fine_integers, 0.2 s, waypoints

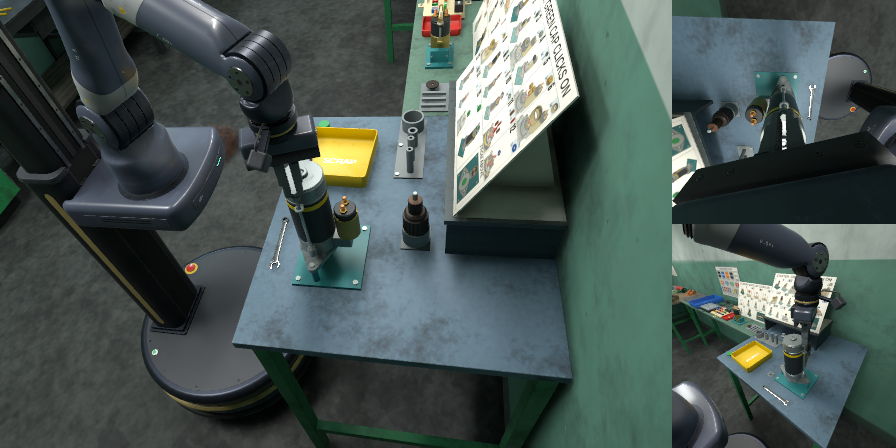R 464 -163 256, -1 -1 -100, -95 -32 1, 9. Base. Camera 705 -664 793, -22 61 -76, 97 18 -14
46383,-16291,25609,25431,-18226,-65,883,0,0,0

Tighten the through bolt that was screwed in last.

46377,-16236,25663,20372,-23751,37,0,-6,11,1
